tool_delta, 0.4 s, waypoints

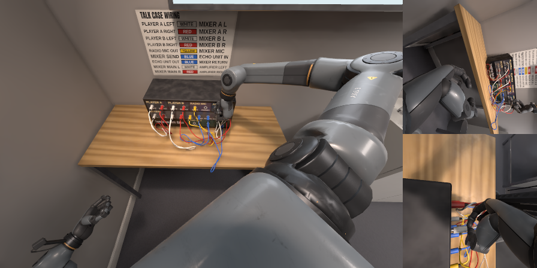R 77 481 502, -56 75 35, 54 65 -54, 0, tips 16 36 108, 24 51 109, 6 45 64, -13 42 57. L -380 618 116, 86 -19 47, 34 -49 -81, 12, tips 17 -26 108, 26 -66 109, 6 -44 75, -13 -40 67. Base. Head -35 52. Camera 1444, 0 79 62, 100 0 0

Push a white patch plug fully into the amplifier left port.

R511492505500499499500t503511495i499487492m500500500r500501499 L500498502500500499501t500500500i500499500m500500500r500500500 B500500500
